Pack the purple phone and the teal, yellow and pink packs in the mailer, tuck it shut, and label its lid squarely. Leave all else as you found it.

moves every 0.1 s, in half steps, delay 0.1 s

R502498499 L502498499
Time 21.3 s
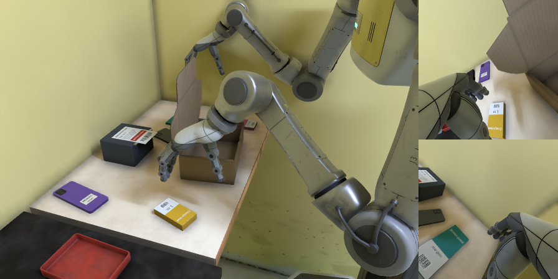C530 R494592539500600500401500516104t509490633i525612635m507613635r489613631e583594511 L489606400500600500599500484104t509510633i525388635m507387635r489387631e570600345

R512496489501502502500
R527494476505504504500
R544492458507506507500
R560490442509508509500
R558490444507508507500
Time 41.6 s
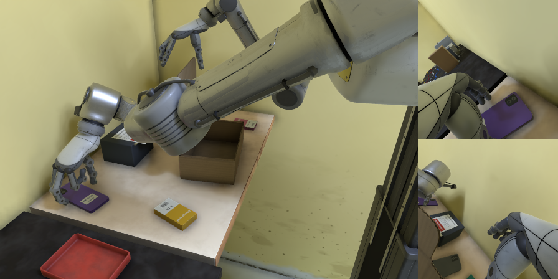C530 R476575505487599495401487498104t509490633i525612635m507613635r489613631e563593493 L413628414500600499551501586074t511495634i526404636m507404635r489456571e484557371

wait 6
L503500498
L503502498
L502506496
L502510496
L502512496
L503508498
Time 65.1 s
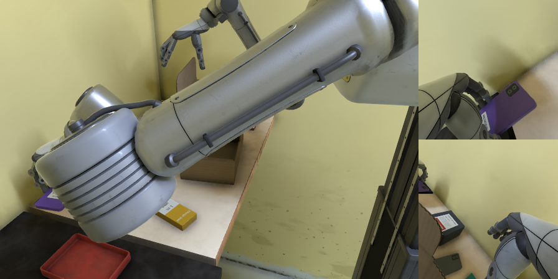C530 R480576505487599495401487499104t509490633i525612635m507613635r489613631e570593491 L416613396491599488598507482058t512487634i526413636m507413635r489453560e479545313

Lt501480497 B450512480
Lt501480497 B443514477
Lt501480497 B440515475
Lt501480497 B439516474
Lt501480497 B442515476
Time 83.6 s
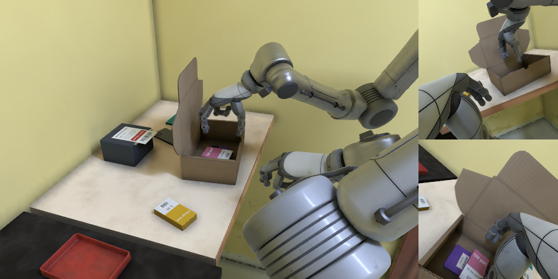C530 R509605445491599505402490517072t511507634i526595635m507596635r490543571e615593459 L542615399486591538592526472068t512492634i526407635m506407635r489456571e523558303

R513482402507452513500t500501500i500498500m500499500
R488488408502450506500t500506500i499497500m500497499r500500499
R453494411499448498500t500501500i500499500m500499500r500500501
R426500415500446493500t500502500i500498500m500499500r500500501
R412504418500444490500t500499500i500500501m500498500
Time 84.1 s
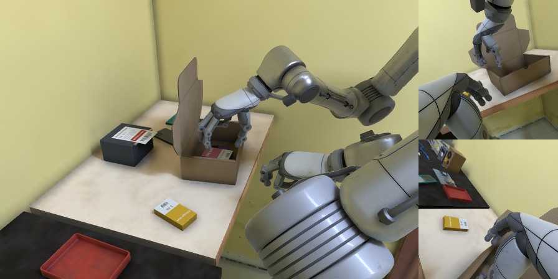C530 R502602420485599503405487471065t512511634i526591635m507593635r490543572e605589462 L542615399486591538592526472068t512492634i526407635m506407635r489456571e523558303

R407510422502446489500m500498500
R411516421503446490500i500501500
R420524420505446494500e386422489
R437534430506452498500e404424490
R456540446506462501500
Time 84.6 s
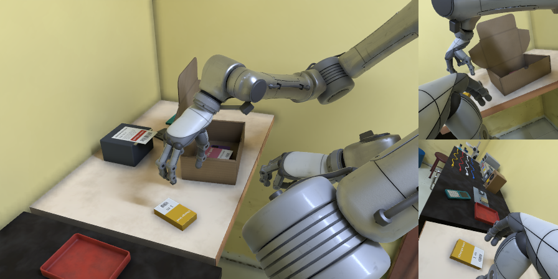C530 R481609399492600503429497429065t512510634i526592635m507591635r489543572e576571460 L542615399486591538592526472068t512492634i526407635m506407635r489456571e523558303

R477542468501476502500
R489538485498490501500
R498522497
hold
hold
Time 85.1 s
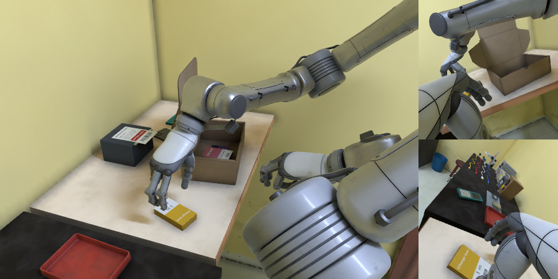C530 R477617394492600503438498422065t512510634i526592635m507591635r489543572e572568456 L542615399486591538592526472068t512492634i526407635m506407635r489456571e523558303

hold
R504518502500498500500t500501500
R505538504i500499500m500499500
R505548504
R504548502t500502500i500498500m500499500
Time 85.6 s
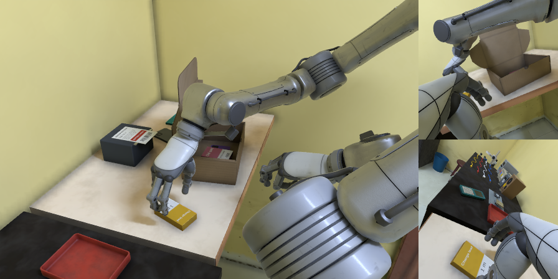C530 R477622395492600503438498421064t512511634i526591635m507591635r489543572e572569455 L542615399486591538592526472068t512492634i526407635m506407635r489456571e523558303

R504542499t501505500i500495500m500495500
R504530499i500495500
R503514500t501505500i500495500m500495500
Rt501504500i500495500m500495500
Rt501504500i500495500m500495500
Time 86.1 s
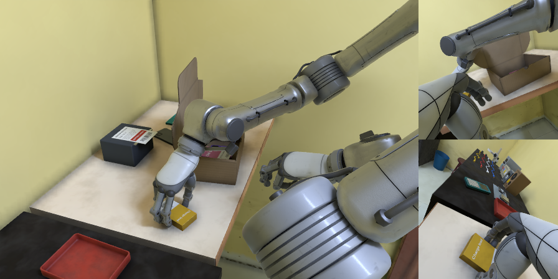C530 R477631395492600503438498421052t513516634i526585635m507585635r489543572e574571452 L542615399486591538592526472068t512492634i526407635m506407635r489456571e523558303

Rt501503500i500495500m500495500
Rt500499500i500499500m500500501
Rt500505500i500499500m500499500r500500499
Rt501508499i500498499m500498499r500500497
Rt501508499
R503496500t500508499i499496500m500495499r500500497
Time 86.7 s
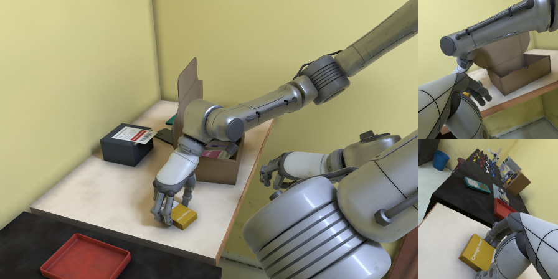C530 R477631395492600503438497421048t513518634i526582635m507582636r490543570e574571452 L542615399486591538592526472068t512492634i526407635m506407635r489456571e523558303

R503484500t500507499i499495500r500500497
R503472500t500507500r500500497
R505458504501502502500t500507499m500496499r500500497
R511448509501504502500
R528442525500510500500t500508499i500497499r500501497
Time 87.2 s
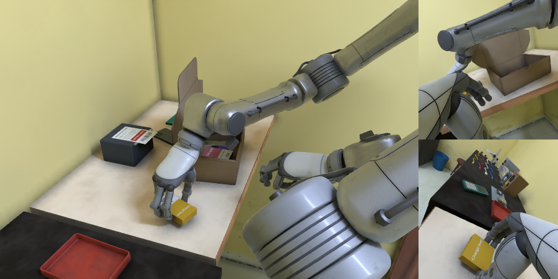C530 R478624395491600504437497422047t513518634i525581636m507581635r490543565e574571456 L542615399486591538592526472068t512492634i526407635m506407635r489456571e523558303

R546438543501516502500
R560438563502524503500
R569442579502528503500t500508499r499502499
R568452591503530500500
R562462600503532500500
